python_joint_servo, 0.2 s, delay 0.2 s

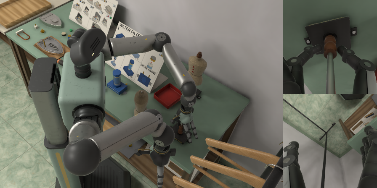R joints 3 133 14 137 -64 39 61, 345 -340 304, 0 1 -100, 0 100 1, 126, tips 0 -75 145, 23 74 147, 0 74 147, -23 74 147. L joints 98 9 -110 85 -71 9 104, 538 13 74, 0 0 -100, -46 89 0, 30, tips 0 25 145, 23 -103 129, 0 -23 146, -23 -100 132. Torso joints 716. Base. Camera 192 -897 1381, 8 66 -74, 100 -8 4
right.servo_j([0.057, 2.314, 0.244, 2.392, -1.118, 0.686, 1.060])
right.gripper.move(0.126)
right.move_thumb(0.000, -0.075, 0.145)
right.move_index(0.023, 0.074, 0.147)
right.move_middle(0.000, 0.074, 0.147)
right.move_ring(-0.023, 0.074, 0.147)
left.servo_j([1.711, 0.150, -1.928, 1.486, -1.246, 0.162, 1.817])
left.gripper.move(0.030)
left.move_thumb(0.000, 0.025, 0.145)
left.move_index(0.023, -0.103, 0.129)
left.move_middle(0.000, -0.023, 0.146)
left.move_ring(-0.023, -0.100, 0.132)
torso.move(0.716)
base.move(0.000, 0.000, 0.000)

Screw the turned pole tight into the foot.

left.servo_j([1.689, 0.164, -1.894, 1.489, -1.273, 0.135, 2.442])
left.move_thumb(0.000, 0.024, 0.145)
left.move_ring(-0.023, -0.103, 0.128)
